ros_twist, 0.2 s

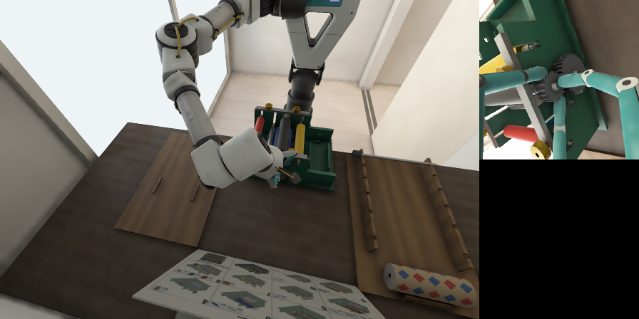R 502 -50 100, -55 21 -81, 43 -76 -49, 23, tips 0 -23 199, 4 3 194, -21 13 199. Base. Camera 922 -52 644, -61 -18 -77, -24 97 -4

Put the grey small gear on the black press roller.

twist: {linear: {x: -0.002, y: -0.002, z: 0.000}, angular: {x: 0.00, y: 0.00, z: 0.00}}
gripper: {position: 0.008}
thumb: {thumb_x: 0.000, thumb_y: -0.053, thumb_z: 0.008}
index: {index_x: 0.009, index_y: 0.006, index_z: -0.005}
middle: {middle_x: -0.054, middle_y: 0.062, middle_z: 0.017}
cmd_vel: {linear: {x: 0.000, y: 0.000}, angular: {z: 0.00}}
